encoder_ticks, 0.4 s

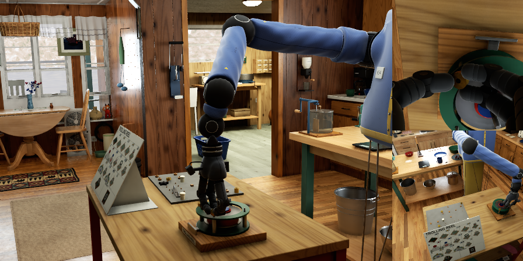R joints 100 -1 -121 80 -57 16 -111, 797 174 937, -1 5 -100, 23 -97 -5, 7, tips 0 -16 157, 15 14 160, -15 14 159. Torso joints 799. Base. Camera 1014 1394 1396, -13 -98 -17, -99 14 -3
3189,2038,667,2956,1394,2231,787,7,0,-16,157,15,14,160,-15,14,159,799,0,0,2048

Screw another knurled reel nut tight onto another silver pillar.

3129,2066,765,2944,1299,2138,1292,0,0,-10,154,15,11,159,-15,11,159,799,0,0,2048
